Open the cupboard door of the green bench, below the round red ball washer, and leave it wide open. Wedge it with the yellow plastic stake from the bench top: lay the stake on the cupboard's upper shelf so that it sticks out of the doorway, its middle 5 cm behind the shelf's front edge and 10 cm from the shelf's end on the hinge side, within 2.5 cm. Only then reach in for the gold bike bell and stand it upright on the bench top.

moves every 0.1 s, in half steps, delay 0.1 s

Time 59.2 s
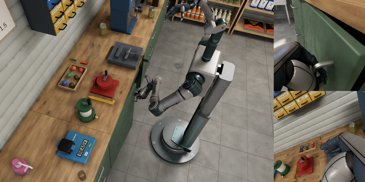C554 R578731574457547423418516555093t515490622i521603619m504605623r487605619l472602598e671771625 L524886520440576524537500593000t518456620i521446620m506464587r492469578l482468570e556828450

hold
hold
L512500494500504500500
L524500488500508500500
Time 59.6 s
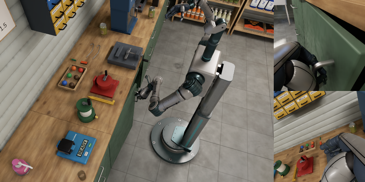C554 R578731574457547423418516555093t515490622i521603619m504605623r487605619l472602598e671771625 L525887519440576524537500593000t518456619i522446620m506464587r492469578l482468570e556828450

L535500479498510499500
L547500472500514500500e509498464
L560500462500518500500e512498452
L570502452500520500500e513492445
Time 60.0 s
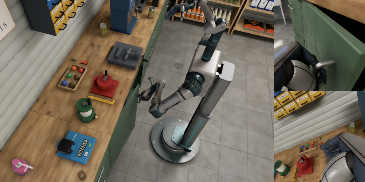C554 R578731574457547423418516555093t515490622i521603619m504605623r487605619l472602598e671771625 L532886516442577528544500590000t518456619i522446620m506464587r492469578l482468570e557827445

L577502442500522500500e516488437
L582502434500526500500e522484429
L582500428500526500500e524476426
L578500423500528500500e528468424
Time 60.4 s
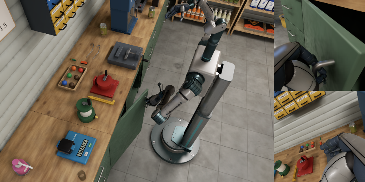C554 R578731574457547423418516555093t515490622i521603619m504605623r487605619l472602598e671771625 L549887504448577538559500581000t518456619i522446620m506464587r492469578l482468570e561825431

L572502421500526500500e529462425
L570502417500526500500e531456426
L565500414500526500500e531444426
L561500408500528500500e533434427
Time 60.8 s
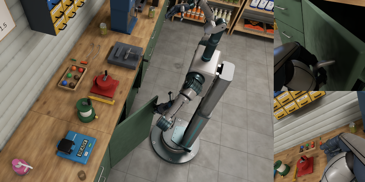C554 R578731574457547423418516555093t515490622i521603619m504605623r487605619l472602598e671771625 L565887488457577548574500567000t518456619i522446620m506464587r492469578l482468570e567817415

L556500405500528500500e535426434
L549502405500526500500e535422441
L544500401500526500500
L541500399500526500500
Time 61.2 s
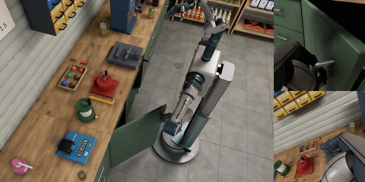C554 R578731574457547423418516555093t515490622i521603619m504605623r487605619l472602598e671771625 L578887468467577555586500551000t518456619i522446620m506464587r492469578l482468570e574801401

L534500399500526500500
L532500395500528500500
L525500394500528500500
L518500392500526500500
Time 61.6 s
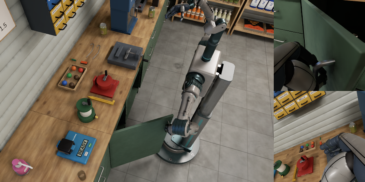C554 R578731574457547423418516555093t515490622i521603619m504605623r487605619l472602598e671771625 L587887446479577561595500533000t518456619i522446620m506464587r492469578l482468570e583784393

L513500393500526500500
L508500393500526500500e506476499
L502500391500526500500e496494502
L495500390500526500500e497502500
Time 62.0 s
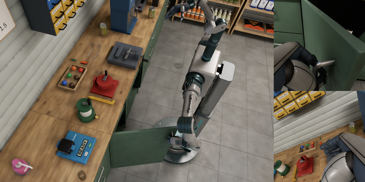C554 R578731574457547423418516555093t515490622i521603619m504605623r487605619l472602598e671771625 L591887426490577563599500515000t518456619i522446620m506464587r492469578l482468570e587775391

L490500394500526500500e493514503
L486500393500526500500e488526503
L481500393500526500500
L476500396500526500500
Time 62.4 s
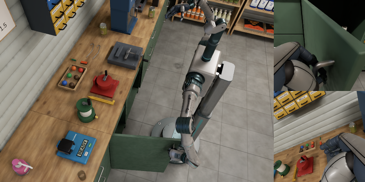C554 R578731574457547423418516555093t515490622i521603619m504605623r487605619l472602598e671771625 L591887399505576564600500493000t518456619i522446620m506464587r492469578l482468570e585778392

L473500404499524502500
L470500415499522502500
L472500430497520500500
L475502442497516500500
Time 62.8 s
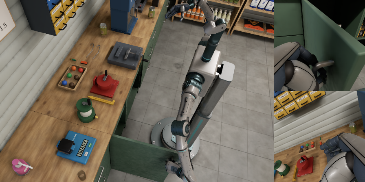C554 R578731574457547423418516555093t515490622i521603619m504605623r487605619l472602598e671771625 L587887380515576563597500477000t518456619i522446620m506464587r492469578l482468570e582791394

L482502457499510502500
L487502473499508502500
L492502487499504502500
L498500496
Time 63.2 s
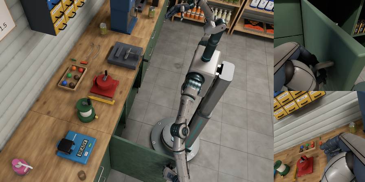C554 R578731574457547423418516555093t515490622i521603619m504605623r487605619l472602598e671771625 L582887368522577560594500466000t518455619i522446620m506464587r492469578l482468570e585804396

hold
L500500500
Lt499503500i497496502
Lt498526502i495474503
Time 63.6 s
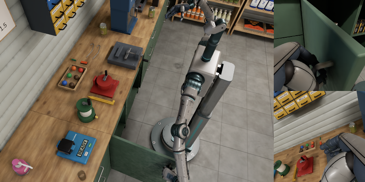C554 R578731574457547423418516555093t515490622i521603619m504605623r487605619l472602598e671771625 L582887368522577560594500466000t518456619i522446620m506464587r492469578l482468570e586804397

Lt498537504i496464502
Lt497550503i496461498
Lt499536500
Lt499520498i498484496
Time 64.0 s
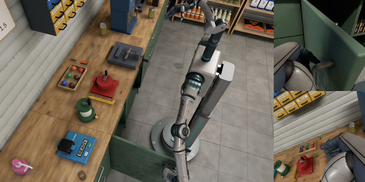C554 R578731574457547423418516555093t515490622i521603619m504605623r487605619l472602598e671771625 L582887368522577560594500466046t515497624i517408622m506464587r492469578l482468570e586804397

Lt500507498
hold
hold
L499488494t500494500i500505502
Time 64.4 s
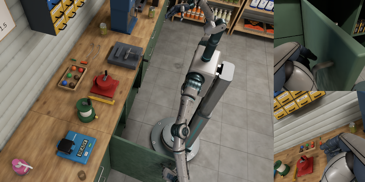C554 R578731574457547423418516555093t515490622i521603619m504605623r487605619l472602598e671771625 L582887368522577560594500466063t515509622i515398619m506464587r492469578l482468570e586804397

L497472488500498500500t500488500i500511503
L492460480500496500500t500488500i500511503
L490450476497494500500t500489500i500511503
L487434466494488501500t500489500i500511502
